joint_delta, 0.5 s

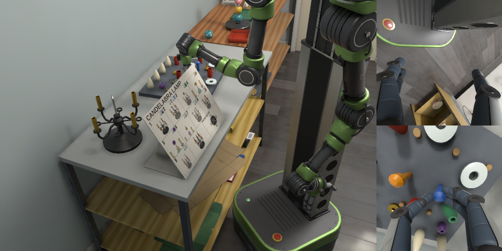R joints 55 -1 112 -31 -84 -132, 266 -586 858, 0 0 -100, 30 95 0, 16, tips 0 -18 145, 12 15 146, -12 15 146. L joints 1 -25 71 -1 -109 -1, 20 222 575, -39 0 -92, -92 0 39, 126, tips 0 75 145, 12 -74 147, -12 -74 147. Torso joints 632. Base. Camera 877 912 1810, -29 -73 -62, -91 42 -7

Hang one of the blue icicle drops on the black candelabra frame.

R500500505500496497485t500508497i500494498m500493498 L499497508501495501500 T516 B500500500
